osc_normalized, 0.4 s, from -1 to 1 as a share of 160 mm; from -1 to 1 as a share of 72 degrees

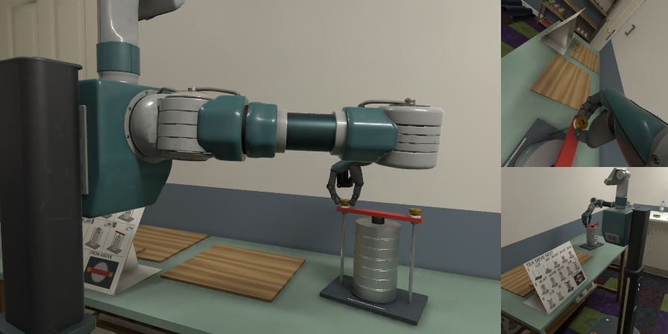R 525 -285 248, 2 1 -100, 7 100 1, 23, tips 15 25 125, 24 62 125, 6 64 125, -10 40 66, -21 39 59. Base. Camera -368 -553 416, 84 53 -10, 53 -85 2

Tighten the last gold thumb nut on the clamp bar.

[0.005, 0.001, 0.001, 0.000, 0.004, -0.174, 0.89, 0.008, 0.076, -0.017, -0.004, -0.017, -0.010, -0.007, -0.033, -0.010, 0.000, 0.000, -0.011, 0.001, -0.001, -0.009, 0.000, 0.000, 0.000]
